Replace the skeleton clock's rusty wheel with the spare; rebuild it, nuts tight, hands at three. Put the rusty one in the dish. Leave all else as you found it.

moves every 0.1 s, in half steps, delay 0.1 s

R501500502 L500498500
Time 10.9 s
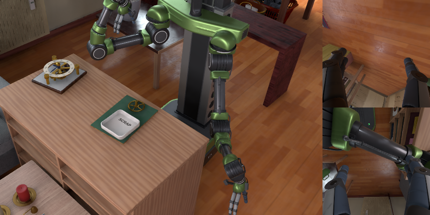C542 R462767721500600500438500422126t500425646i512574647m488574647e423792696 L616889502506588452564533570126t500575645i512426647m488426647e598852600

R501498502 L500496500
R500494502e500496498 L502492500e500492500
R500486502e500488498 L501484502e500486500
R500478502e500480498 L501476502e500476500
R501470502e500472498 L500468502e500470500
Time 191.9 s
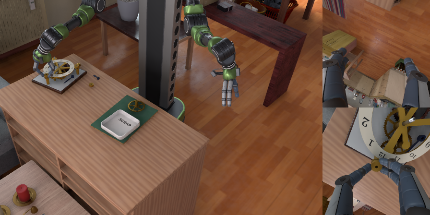C542 R362798639501600501599499515015t500482644i512515646m488515646e421731718 L591755550515588455549533581126t500575645i512426647m488426647e554718644

R498496501498424501500t500503499i500498499m500498499
R498496501498474500500t500499500i500501500m500501500
R500498502498538500500t500497500i500502500m500502500
R500498502498586500500t500496500i500503500m500503500
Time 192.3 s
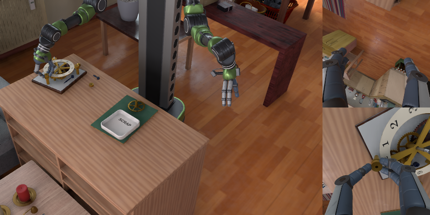C542 R362798639500600501572500569017t500481644i512516646m488516646e421733724 L591754550515588455549533581126t500575645i512426647m488426647e554718644

R499498504498616500500t500496500i500504500m500504500
R499498504500628502500i500504500
R497498503500632502500t500499500i500505500m500504500
R500498502501634502500t500501501i500497500m500498500
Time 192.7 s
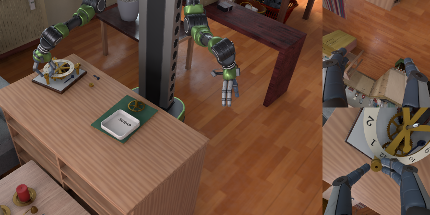C542 R362798639501600500597499525024t500477644i512519646m488519646e421731718 L591754550515588455549533581126t500575645i512426647m488426647e554718644

R499498504501634502500t500502501m500496500
R499496504502628500500t500503501
R499496506502590500500t500504500i500497500m500497500
R499496504500540500500t500502500i500501500m500501500
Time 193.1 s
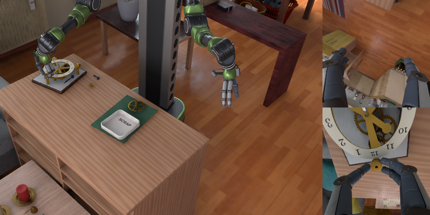C542 R362798639500600499578500438022t500479645i512517646m488518646e415722704 L591755550515588455549533581126t500575645i512426647m488426647e554718644

R499498504500472500500t500503499i500497499m500498499
R500498502500416500500t500508497i500493498m500494498
R500500502500382500500t500506498i500494499m500495499
R500498502500368500500t500507498i500494498m500494499
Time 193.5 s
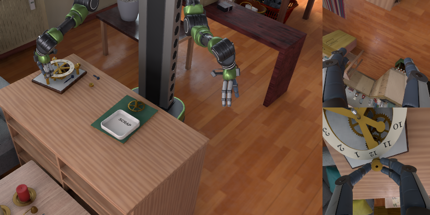C542 R362798639500600500580500440018t500482645i512517646m488517646e415722704 L591755550515588455549533581126t500575645i512426647m488426647e554718644

R500498502500366500500t500508497i500493497m500494498
R500498502500366500500t500510496i500492497m500493498
R500498502498370500500t500512495i500491497m500492497
R500498502498376501500t500514494i500490496m500491496
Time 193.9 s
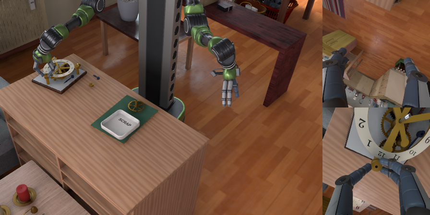C542 R362798639501600501599499517016t500482645i512515646m488515646e421731717 L591755550515588455549533581126t500575645i512426647m488426647e554718644

R500498502496406501500m500490496
hold
R498498501i500489496
R498498501498496500500
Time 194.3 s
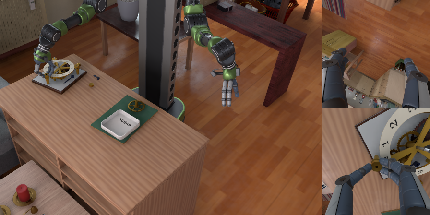C542 R362798639500600500572500570015t500483644i512515646m488515645e421734724 L591754550515588455549533581126t500575645i512426647m488426647e554718644

hold
hold
Rt500512496i500490497m500491497
R500496502500508500500t500505499i500496499m500496499
R500498502500544500500t500499500i500501500m500501500
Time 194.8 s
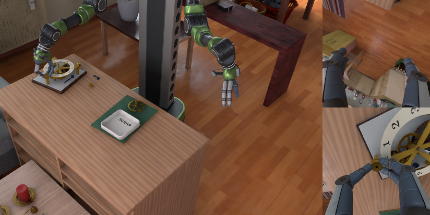C542 R362798639500600500571500571015t500483644i512515646m488515645e421734724 L591755550515588455549533581126t500575645i512426647m488426647e554718644

R499498504500584500500t500498500i500502500m500501500
R499498504500614500500t500497500i500503500m500503500
R499498504500626502500t500497500i500504500m500504500
R500498502500632502500
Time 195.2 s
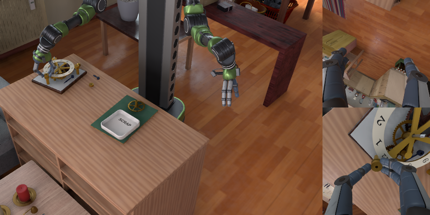C542 R362798639501600500593499536020t500480645i512517646m488517646e421732720 L591754550515588455549533581126t500575645i512426647m488426647e554718644

R499498504500634502500t500500501i500498501m500499501
R499498504502634500500t500503501m500497501
R499498504502630500500i500496500m500496500
R499496504502596500500t500501500i500498500m500499500
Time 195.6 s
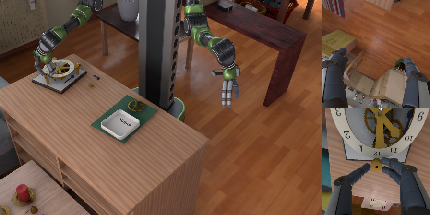C542 R362798639500600499594499466023t500478645i512519647m488519646e417725708 L591755550515588455549533581126t500575645i512426647m488426647e554718644

R499496504502548500500t500505498i500495498m500496498
R499498504500478500500t500511496i500491497m500491497
R500498502498420500500t500516493i500486495m500487495
R500498502498382500500i500487495
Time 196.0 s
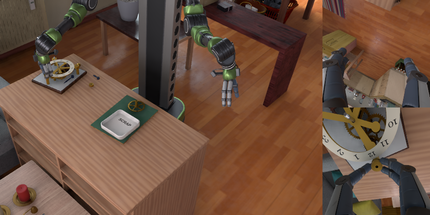C542 R362798639500600500565500424019t500481645i512516647m488517646e413719701 L591755550515588455549533581126t500575645i512426647m488426647e554718644

R500498502500370500500t500515494i500487495m500488496
R500498500500366500500
R500498500500366500500
R500498500498370501500
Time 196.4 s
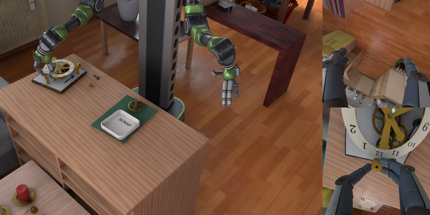C542 R362798639501600500599499484016t500482644i512515646m488516646e419729714 L591754550515588455549533581126t500575645i512426647m488426647e554718644

R500498500498374501500t500514495
R500496500496404501500t500507498i500494498m500494498
Rt500499500i500501500m500501500
R500498502498508500500t500499500i500501500m500502500
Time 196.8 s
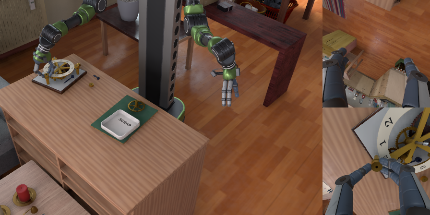C542 R362798639500600501581499559016t500482644i512515646m488516646e421733723 L591754550515588455549533581126t500575645i512426647m488426647e554718644

R500498502500562500500t500498500i500502500m500503500
R499498504500602500500t500497500i500503500m500503500
R499498504500624502500t500495500i500507500m500505500
R497498503500630502500
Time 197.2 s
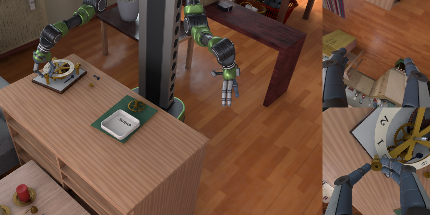C542 R362797639501600500590499543022t500479645i512518647m488519646e421732721 L591754550515588455549533581126t500575645i512426647m488426647e554718644

R497498503500634502500t500498500m500503500
R497498503500634502500t500504501i500495500m500495500
R499498504502634500500t500504501i500495500m500495500
R501496504502612500500t500504500i500495500
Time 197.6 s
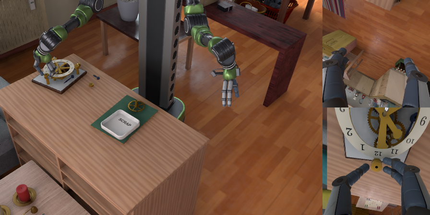C542 R362798639500600499593499464029t500476645i512522647m488522646e418726709 L591755550515588455549533581126t500575645i512426647m488426647e554718644

R501496504502568500500t500501500i500499500m500499500
R499498504502506500500t500505498i500496499m500497499
R500498502500440498500t500511496i500492497m500492497
R500498502500394498500t500517493i500487495m500487495
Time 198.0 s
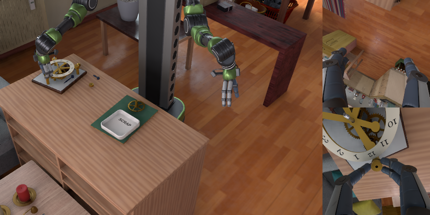C542 R362797639499600500566500425021t500480645i512518647m488518646e413719701 L590755550515588455549533581126t500575645i512426647m488426647e554718644

R500498502498372500500
R500498502498366500500
R500496502498366501500
R500496502500368502500
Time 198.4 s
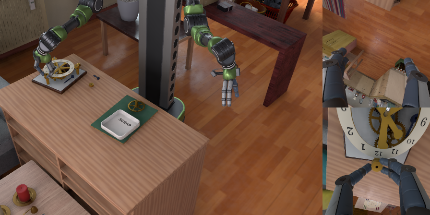C542 R362798639501600500599499486016t500482644i512515646m488516645e419728713 L591754550515588455549533581126t500575645i512426647m488426647e554718644

R500496502498372501500
R500496500498388501500
R500496502496426501500
hold
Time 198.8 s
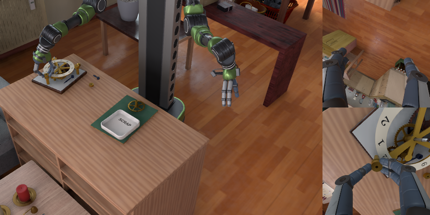C542 R362798639501600501585499553016t500482644i512515646m488516645e421733722 L591755550515588455549533581126t500575645i512426647m488426647e554718644

hold
hold
hold
hold
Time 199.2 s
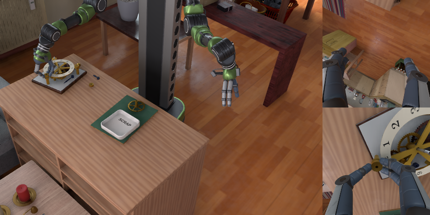C542 R362798639500600500571500571016t500482644i512515646m488516645e421734724 L591755550515588455549533581126t500575645i512426647m488426647e554718644

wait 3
Rt500510497i500493498m500493498
R500494502500508500500t500502499i500498499m500498499
R499496504500544500500t500499500i500501500m500501500
R499496504500584500500t500498500i500502500m500502500
R499496504500614500500t500497500i500504500m500503500
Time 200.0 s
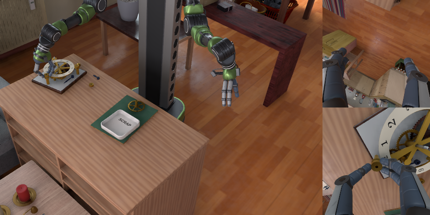C542 R362797639501600500580499559019t500481645i512516646m488518646e421733724 L591754550515588455549533581126t500575645i512426647m488426647e554718644

R499498504501626502500t500497500m500503500
R498498501501632502500
R498498501500634502500t500501501i500499501m500499501
R497498503500634502500t500503501i500496501m500497501
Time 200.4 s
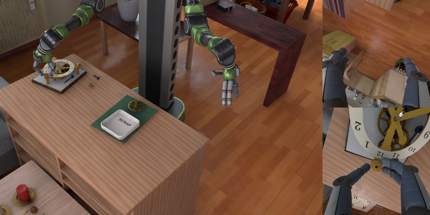C542 R362797639501600500599499486025t500478645i512520646m488520646e420729715 L591755550515588455549533581126t500575645i512426647m488426647e554718644

R499498504500630500500m500496501
R501496504502596500500t500501500i500499500m500499500
R499496504502546500500t500504498i500496498m500497498
R499498504500478500500t500511496i500492497m500492497
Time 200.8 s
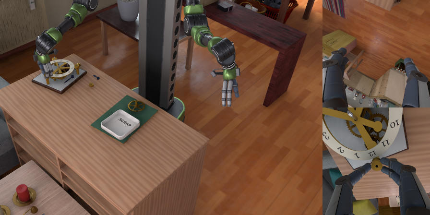C542 R362797639499600500566500425021t500480646i512518647m488518647e413719702 L591755550515588455549533581126t500575645i512426647m488426647e554718644

R500498502500420498500i500492497m500492497
R500498502500384498500t500510496i500490496m500492497
R500498502500370500500i500490497
R500498502498366500500t500512496i500489496m500491497
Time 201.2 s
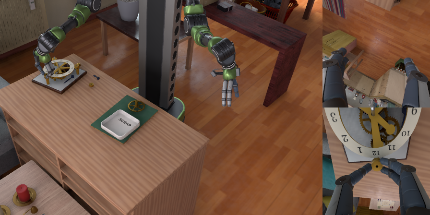C542 R362797639501600500593499464016t500482644i512516646m488516646e416724707 L591755550515588455549533581126t500575645i512426647m488426647e554718644

R500498502498366500500t500513495i500489496m500490497
R500498502498368501500t500515494i500488495m500488496
R500498502498374501500t500514495i500488496m500489497
R500498502498404501500t500507498i500494498m500495498
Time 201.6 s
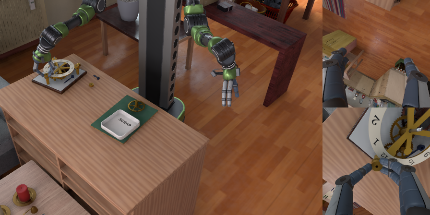C542 R362797639501600501590499544016t500483644i512515646m488515646e421732719 L591755550515588455549533581126t500575645i512426647m488426647e554718644

Rt500499500i500501500m500501500
R499498504498508500500t500498500i500502500m500502500
R499498504498562500500t500497500i500503500m500503500
R499498504498602500500t500497500i500504500m500504500
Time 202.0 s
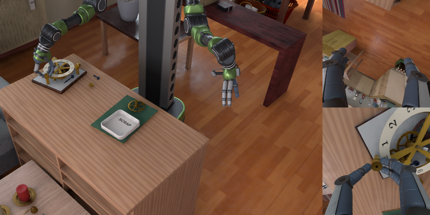C542 R362797639500600501574500567019t500481645i512517646m488517646e421733723 L591754550515588455549533581126t500575645i512426647m488426647e554718644

R497498503500622502500t500497500
R498498501500630502500i500504500m500503500
R498498501500634502500i500503500m500503500
R500498502500634502500t500503501i500495500m500496500
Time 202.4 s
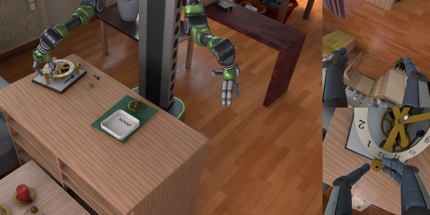C542 R362797639501600500600499495027t500477645i512521646m488521646e420730716 L591755550515588455549533581126t500575645i512426647m488426647e554718643

R499498504500634500500i500495500m500496500
R501496504502612500500t500504500
R499496506502568500500t500501500i500499500m500499500
R499496504502506500500t500507498i500495499m500495499
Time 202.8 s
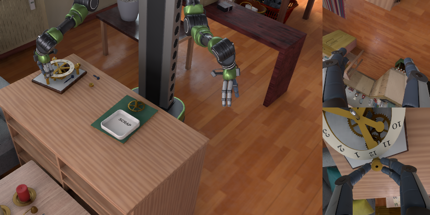C542 R362797639500600500568500427021t500480645i512518647m488519646e414720703 L591755550515588455549533581126t500575645i512426647m488426647e554718644

R500498502500440500500t500513495i500490497m500490497
R500498502499396498500
R500498502498372500500t500511496i500490497
R500498502500368500500t500512495i500490496m500491497
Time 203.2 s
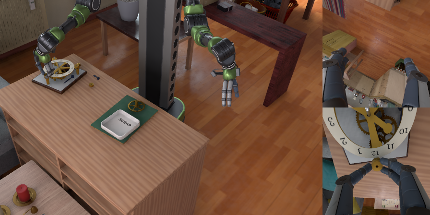C542 R362797639501600500590499456016t500483644i512516646m488516646e416723706 L591755550515588455549533581126t500575645i512426647m488426647e554718644

R500498502500366502500t500514495i500488496m500490497
R500498502500368502500t500515494i500487495m500489496
R500498502498370500500
R500498502498388501500i500488495
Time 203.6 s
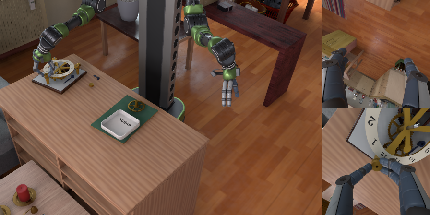C542 R362797639501600501593499536015t500483644i512515646m488516646e421731719 L591755550515588455549533581126t500575645i512426647m488426647e554718644

R500498502496428501500
hold
R498498501498490500500
hold
